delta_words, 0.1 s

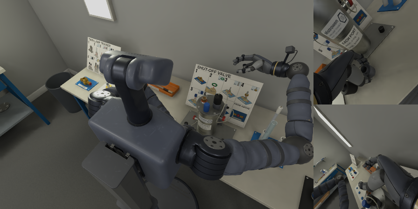R 311 557 686, -96 28 5, 6 0 100, 50, tips 15 14 124, 24 79 126, 6 80 125, -10 40 66, -21 39 60. L 86 1004 581, 0 100 0, -79 0 -61, 34, tips 14 -20 124, 24 -69 126, 6 -70 125, -10 -43 56, -22 -42 51. Base. Camera 1034, -9 75 66, 99 12 0

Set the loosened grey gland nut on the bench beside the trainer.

R right 0 close 1t500501500i500500500m500500500r500500500l500500500 L left 1 down 1 tipaway 0 close 13t500501500i500499500m500499500r500500500l501500500 B500500500
